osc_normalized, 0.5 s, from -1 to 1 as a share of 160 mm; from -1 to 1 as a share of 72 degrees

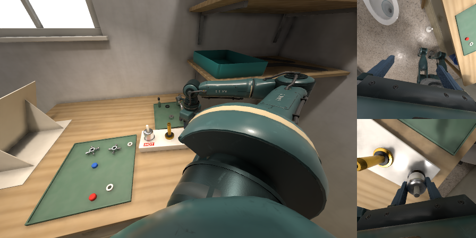R 242 -488 905, -1 0 -100, -14 -99 0, 45. L 307 281 1162, 0 0 -100, 0 -100 0, 110. Base. Head -61 38. Camera 72 -75 1308, 39 -69 -61, -87 -49 0

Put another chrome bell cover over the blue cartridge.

[-0.001, 0.000, -0.063, 0.000, 0.000, 0.000, -0.09, 0.000, 0.000, 0.000, 0.000, 0.000, 0.000, -1.00, 0.000, 0.000, 0.000, 0.000, 0.000]
